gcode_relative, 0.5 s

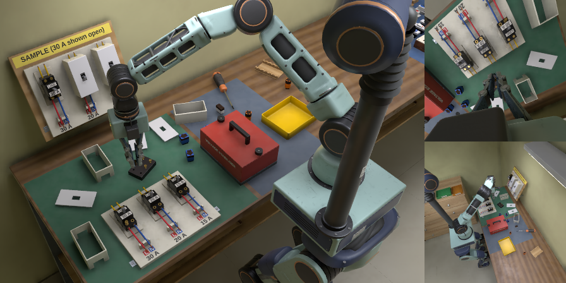R 435 381 940, 0 0 -100, 30 95 0, 7. Base. Camera -398 763 1920, 55 -44 -71, -62 -79 1

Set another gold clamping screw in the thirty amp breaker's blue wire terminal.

G91 G1 X-97.7 Y73.6 Z-16.0 A0.0 B-0.2 C14.3 S0.0
